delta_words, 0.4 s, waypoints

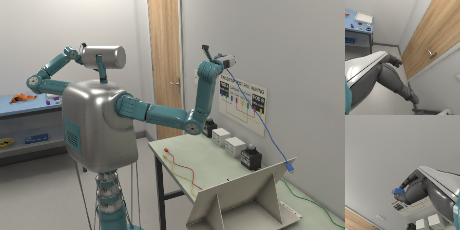R 207 222 1306, -12 0 99, 99 0 12, 6, tips 16 32 124, 15 61 125, 7 46 62. L -509 365 1959, 84 52 13, 34 -33 -88, 96, tips 15 12 123, 21 -106 124, 4 -106 125. Base. Camera 849, -2 35 94, 100 4 0

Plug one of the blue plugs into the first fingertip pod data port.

R right 1 close 6t500513496i502486495m500500500 L right 1 B533616500
